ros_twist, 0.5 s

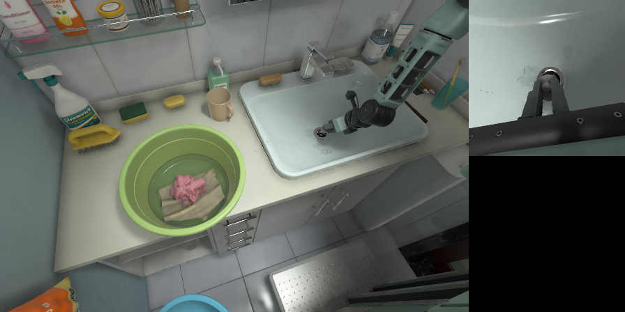R 687 -50 795, 55 8 -83, 14 -99 0, 14. Camera 222 498 1511, 52 -17 -84, -31 -95 0

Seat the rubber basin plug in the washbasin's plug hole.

twist: {linear: {x: 0.033, y: 0.003, z: -0.078}, angular: {x: 0.00, y: 0.00, z: 0.00}}
gripper: {position: 0.000}
